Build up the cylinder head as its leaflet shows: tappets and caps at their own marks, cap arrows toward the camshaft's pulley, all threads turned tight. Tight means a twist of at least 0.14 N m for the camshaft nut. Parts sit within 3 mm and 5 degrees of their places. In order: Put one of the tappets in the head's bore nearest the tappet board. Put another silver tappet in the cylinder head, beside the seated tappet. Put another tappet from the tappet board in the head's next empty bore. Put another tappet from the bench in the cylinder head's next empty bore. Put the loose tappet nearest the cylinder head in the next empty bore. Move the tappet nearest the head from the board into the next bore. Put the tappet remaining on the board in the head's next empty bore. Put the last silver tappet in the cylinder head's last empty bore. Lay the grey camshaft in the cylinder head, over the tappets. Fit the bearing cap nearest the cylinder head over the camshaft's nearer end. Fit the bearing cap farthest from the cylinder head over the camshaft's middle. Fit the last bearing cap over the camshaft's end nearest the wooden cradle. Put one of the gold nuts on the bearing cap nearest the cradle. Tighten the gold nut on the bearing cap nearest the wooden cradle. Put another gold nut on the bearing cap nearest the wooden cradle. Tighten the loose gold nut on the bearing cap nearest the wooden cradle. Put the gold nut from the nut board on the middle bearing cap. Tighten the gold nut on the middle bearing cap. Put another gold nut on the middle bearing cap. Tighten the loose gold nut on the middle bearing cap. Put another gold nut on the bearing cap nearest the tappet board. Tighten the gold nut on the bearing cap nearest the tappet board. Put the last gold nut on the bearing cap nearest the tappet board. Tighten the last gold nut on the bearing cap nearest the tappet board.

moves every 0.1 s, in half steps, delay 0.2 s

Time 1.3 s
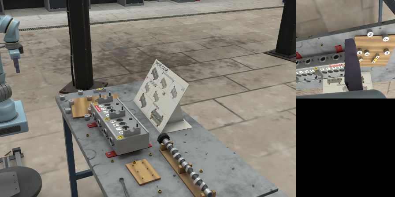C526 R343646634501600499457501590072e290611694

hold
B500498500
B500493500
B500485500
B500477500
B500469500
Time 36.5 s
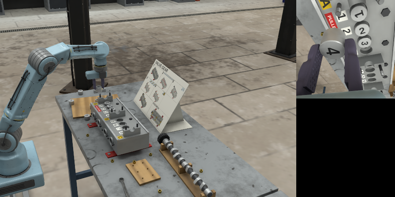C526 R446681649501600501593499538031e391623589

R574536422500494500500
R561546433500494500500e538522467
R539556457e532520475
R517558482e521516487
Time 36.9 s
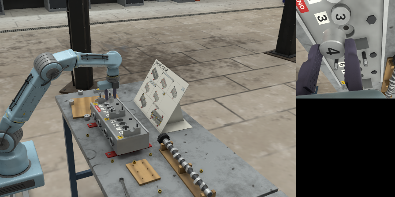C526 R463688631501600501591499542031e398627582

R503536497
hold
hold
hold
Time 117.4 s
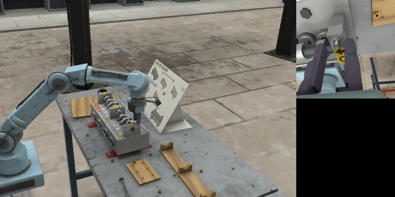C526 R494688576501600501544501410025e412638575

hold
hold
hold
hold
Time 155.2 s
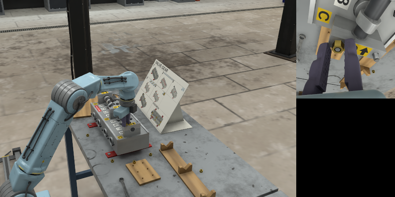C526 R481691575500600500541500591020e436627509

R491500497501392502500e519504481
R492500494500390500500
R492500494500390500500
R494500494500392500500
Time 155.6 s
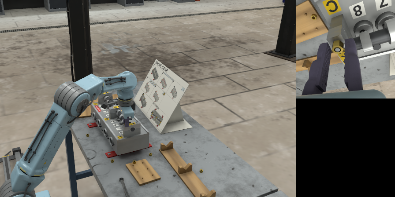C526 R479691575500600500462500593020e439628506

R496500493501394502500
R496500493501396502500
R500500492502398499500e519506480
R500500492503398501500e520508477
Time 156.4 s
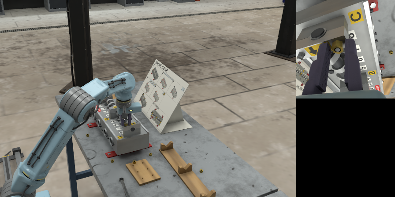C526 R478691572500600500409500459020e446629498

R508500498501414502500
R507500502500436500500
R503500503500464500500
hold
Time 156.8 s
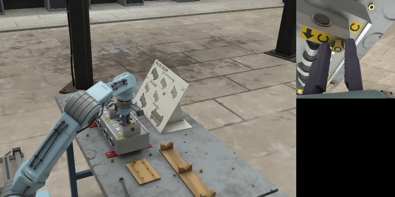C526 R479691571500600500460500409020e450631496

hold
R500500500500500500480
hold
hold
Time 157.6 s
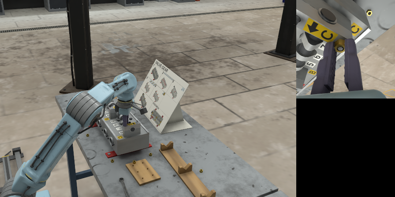C526 R480691571500600500475500403012e451632496

R498500501500556500500e493498504
R499500503500582500500
R497500503497596499500
R499500503497600499500
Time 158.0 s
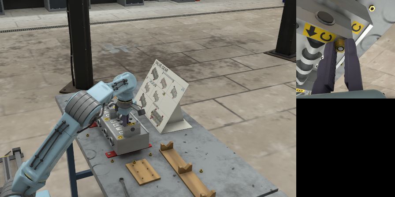C526 R479691572500600500453500412012e450632496

R499500503497604499500
R499500504497604499500e487492512
R501500504497602499500
R501500504498606501500
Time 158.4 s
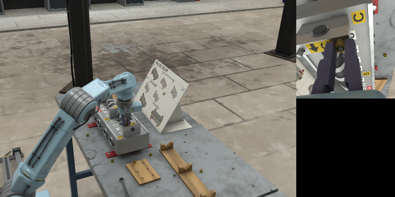C526 R479691573500600500406500467012e445629499

R501500504498606501500
R503500503497606499500
R503500503497608499500
R504500501497608499500e488498514
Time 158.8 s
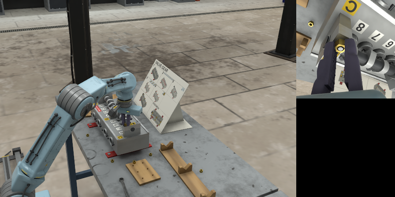C526 R479691574500600501410500543012e442628502

R504500501498608501500
R504500501498608501500
R504500499498606501500
R506500498497608499500
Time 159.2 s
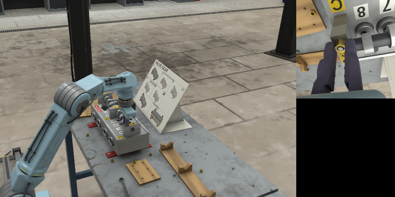C526 R480691575500600500470500595012e439627506

R505500496497606499500
R503500497499608498500e490498507
R503500497500606500500
R503500495500606500500
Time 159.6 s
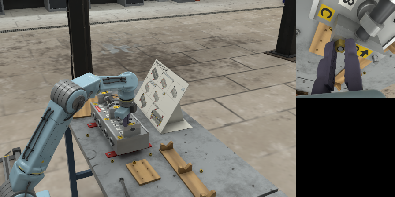C526 R481691574500600500548500588012e435626509

R503500495500608500500
R501500496500600500500
R501500496497576499500
R501500497497558499500
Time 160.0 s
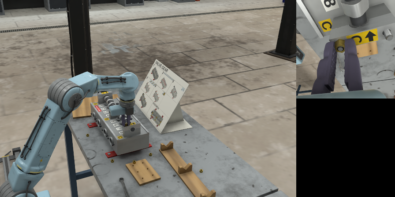C526 R482691573500600500597500526012e432626511

R501500497500552500500
R501500497500552500500
R499500498499552498500
R499500498499554498500
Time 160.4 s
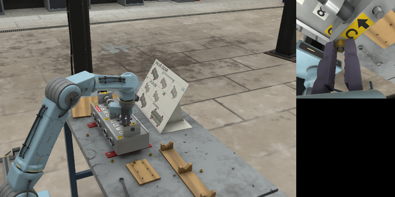C526 R482691573500600500597500476012e430625512

R499500498500554500500
R499500498500544500500
R499500498500524500500
hold
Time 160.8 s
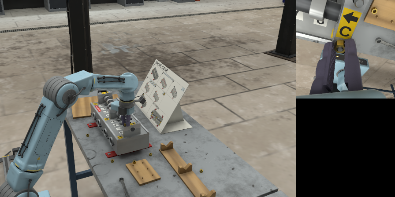C526 R482691572500600500581500441014e428625513

hold
R500500500500500500510
R500500500500500500506
hold
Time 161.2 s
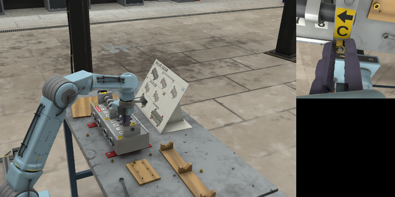C526 R482691572500600500574500433014e427625514

hold
R500492500
R502474499e501496491
R506462494499494498500e502496487
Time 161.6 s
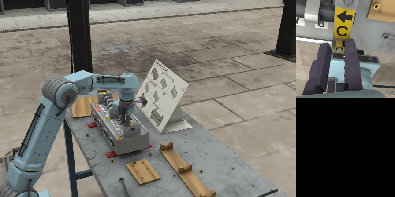C526 R482691572500600500574500433020e427625514

R517468480499478498500
R534482467499458496500
R557492455498434492500
R575498452497420490500
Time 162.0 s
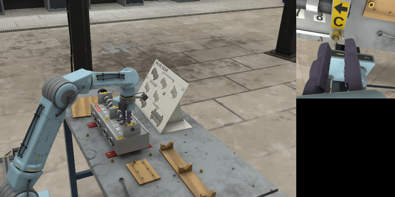C526 R483685570501600500579499438020e428624511

R584502455495416491500
R588502458493414492500
R594502465491412492500
R599500467489414491500
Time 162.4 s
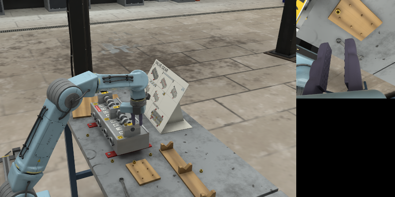C526 R498683560508600499599492489020e434625507

R602502472487416491500e570542491
R602502477487418491500e575552491
R603504481487424493500e573560500
R600504484487430493500e571568512
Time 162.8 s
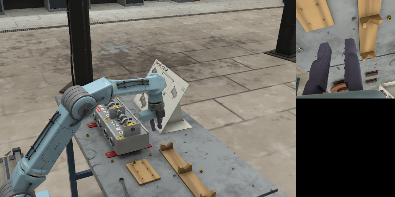C526 R519683553515599498585488552020e447632505

R595524487487436493500e562572518
R581558492487448493500
R566584496490458495500
R556604497492468496500
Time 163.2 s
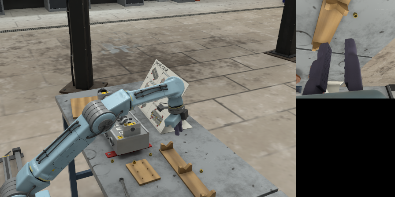C526 R541686548520598498546492589020e462647507

R546608498494474495500
R540610500494476495500
R535600499495480497500
R527582500497484499500
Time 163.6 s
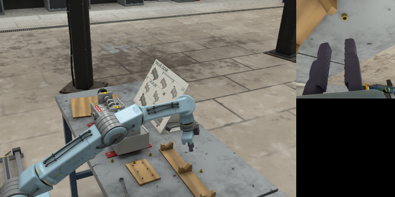C526 R554706548524597498521497598020e472660508

R517552501497490499500
R506520500
hold
hold
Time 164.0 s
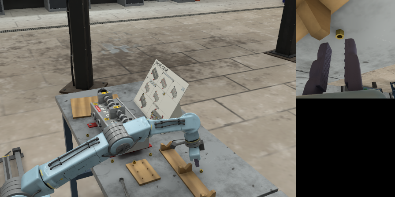C526 R561724547525597498509500600020e477669508

hold
R511506496497522490500
R523512493493544483500
R527516494492550480500
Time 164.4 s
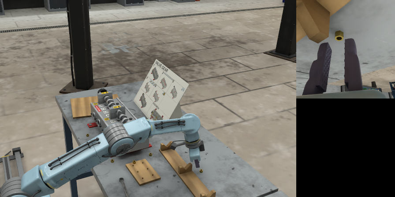C526 R561724547526596497511500599020e477670508

R525516492493546479500
R517522493497530484500
R507530496500514492500
R501522497499506498500
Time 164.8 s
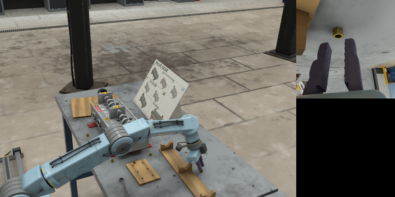C526 R566727545536591482544501590020e476675515

hold
R500500500
hold
R500500500500500500480
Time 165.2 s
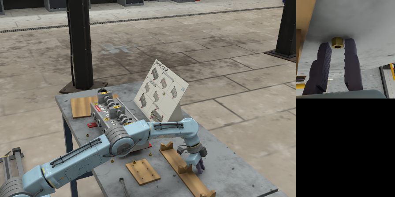C526 R567731545537591480548500588020e477677517

hold
hold
hold
R498496501500498500500
R494478502499494503500
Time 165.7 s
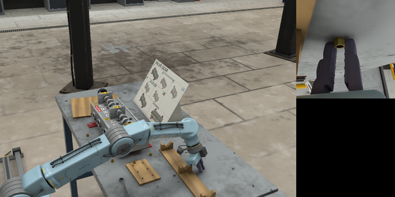C526 R567731545537591480548500588012e477677517

R487458506498486507500
R465442517495464516500
R441430527493442525500e479440479
R426420531492428530500e473432475
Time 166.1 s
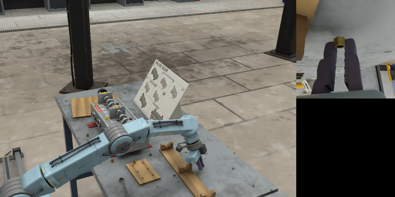C526 R565726546536591481543502590012e476674516

R421414535492420530500e471436480
R418412538496414528500
R416412539500412527500
R417416536503414524500
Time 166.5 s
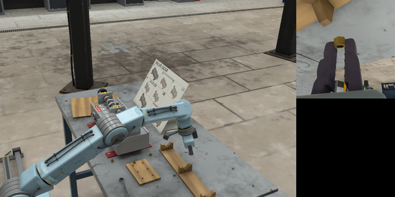C526 R551710552525596491492511599012e470660512

R416416539507410521500
R416428539510408520500
R416446539514410517500
R413466537519408513500
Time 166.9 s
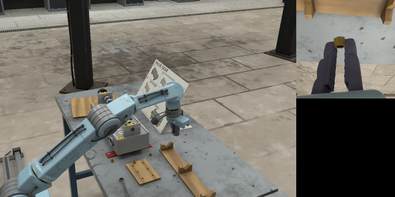C526 R532691560509599504431504572012e464649509

R413482537524410509500
R416494539527410506500e494480460
R414498539528412504500e500486460
R417498536532416501500
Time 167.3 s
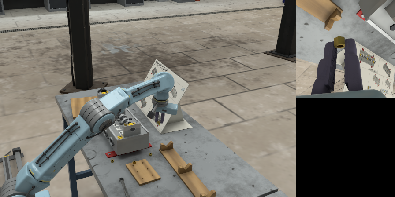C526 R514683569493598517401491512012e459642504

R427500533533424498500
R444508523527444498500
R463516516518464498500
R483512507508484500500
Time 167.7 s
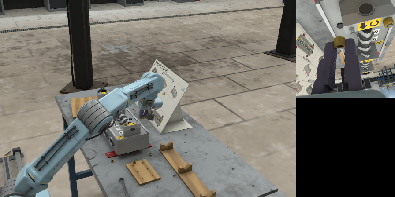C526 R496682577478593529414496449012e459640496

R497504503503496501500
hold
hold
R500510500
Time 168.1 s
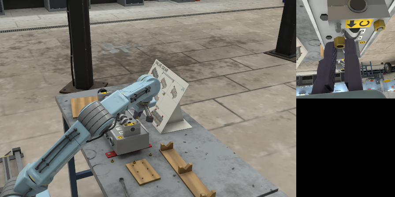C526 R491684579474591532424501435012e460640494

R500520500
R502522499
R500518500
R500512500
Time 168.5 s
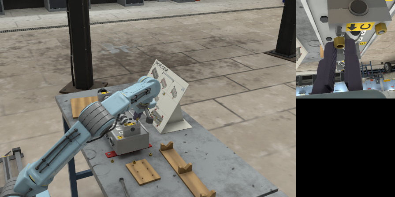C526 R491686579473591532424501435012e461641494

hold
hold
R500504500500500500510
hold
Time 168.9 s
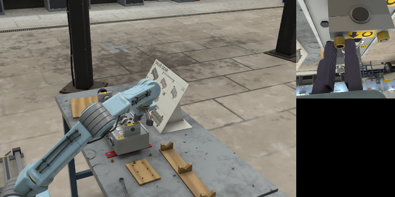C526 R491689579474591533424501436012e461641493

R500502500
hold
R500488500
R497470497
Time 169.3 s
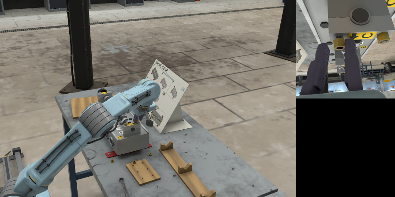C526 R491689579474591532424501436022e461641493

R497464497497500497500
R499472498491500492500
R502486499481498487500
R501496497470498478500
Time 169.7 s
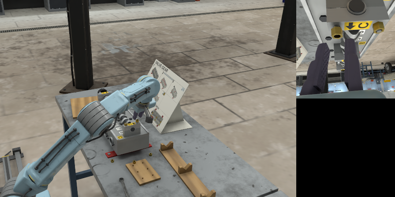C526 R491684578475591532423501436022e459639494

R501502497466500473500
R503504497466502471500
R503510497472500477500
R502520499483500486500
